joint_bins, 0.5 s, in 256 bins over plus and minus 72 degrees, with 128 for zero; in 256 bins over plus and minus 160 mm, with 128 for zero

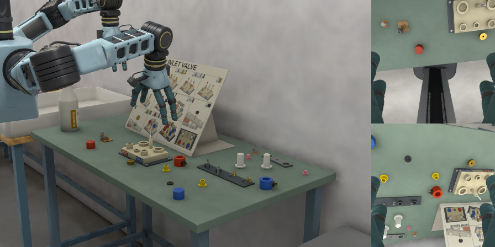R joints 40 103 -27 116 -62 88 94, 370 -370 1009, 8 28 -96, -29 93 24, 112, tips 19 -66 131, 19 66 131, -19 66 131, -19 -66 131. L joints 118 20 -90 93 -63 98 -15, 410 21 1080, 0 0 -100, 0 -100 0, 112, tips 19 66 131, 19 -66 131, -19 -66 131, -19 66 131. Torso joints 631. Base. Camera -255 -1619 1354, 49 83 -27, 86 -51 -1

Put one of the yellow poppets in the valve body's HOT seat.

187 84 67 118 105 140 85 255 128 128 128 128 128 128 128 128 128 128 128 128 128 128 128 128 128 128 128 255 128 128 128 128 128 128 128 128 128 128 128 128 127 128 128 128
